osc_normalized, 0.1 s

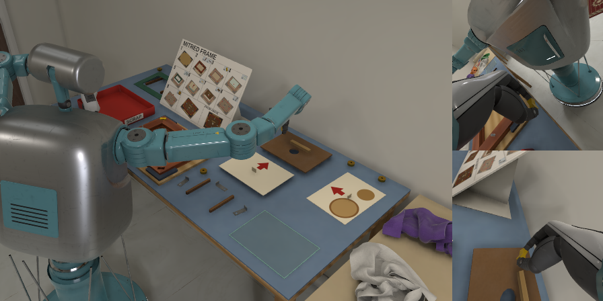R 570 -617 80, 4 2 -100, 96 29 4, 10, tips 15 30 124, 16 64 125, 7 45 63. L 395 79 77, 0 1 -100, 71 70 0, 10, tips 15 -29 124, 16 -63 125, 7 -45 63. Base. Camera -836 -756 973, 79 20 -58, 25 -97 0

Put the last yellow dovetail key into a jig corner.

[0.000, 0.000, 0.000, 0.000, 0.000, 0.000, 1.00, 0.000, 0.000, 0.000, 0.000, 0.000, 0.000, 0.000, 0.000, 0.000, 0.000, 0.000, 0.000, 0.000, 0.000, 0.000, 1.00, 0.000, 0.000, 0.000, 0.000, 0.000, 0.000, 0.000, 0.000, 0.000, 0.004, 0.090, -0.094]
